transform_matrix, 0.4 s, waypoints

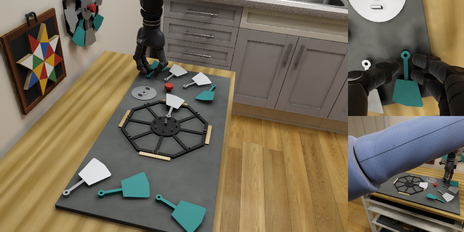R 464 -926 42, -2 -1 -100, 60 -80 0, 19, tips 0 -22 177, 15 20 178, -15 20 178. Base. Camera 804 35 609, -34 -72 -61, -92 38 7
matrix: 0.802 0.597 -0.015 0.464 0.597 -0.802 -0.007 -0.926 -0.016 -0.003 -1.000 0.042; gripper: 0.019; thumb: 0.000 -0.022 0.177; index: 0.015 0.020 0.178; middle: -0.015 0.020 0.178
base: 0.000 0.000 0.000

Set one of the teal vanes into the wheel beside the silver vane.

matrix: 0.802 0.597 -0.014 0.463 0.597 -0.802 -0.008 -0.926 -0.016 -0.002 -1.000 0.037; gripper: 0.016; thumb: 0.000 -0.019 0.177; index: 0.015 0.017 0.178; middle: -0.015 0.018 0.178
